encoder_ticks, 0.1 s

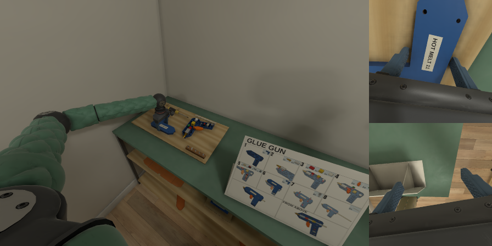R joints 101 81 -89 110 -84 100 -150, 645 -560 1168, 0 0 -100, 0 -100 0, 110. L joints 59 58 -72 95 73 -83 -69, 777 426 828, 0 0 -100, -97 24 0, 79. Torso joints 712. Base. Head 20 40. Camera 142 28 1481, 71 26 -65, 34 -94 0
3201,2968,1032,3300,1089,3188,338,110,2722,2713,1232,3134,2882,1107,1268,79,712,0,0,2048,2274,2504

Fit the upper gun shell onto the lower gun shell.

3201,2967,1032,3300,1089,3188,338,110,2722,2713,1232,3134,2881,1107,1268,50,712,0,0,2048,2274,2504
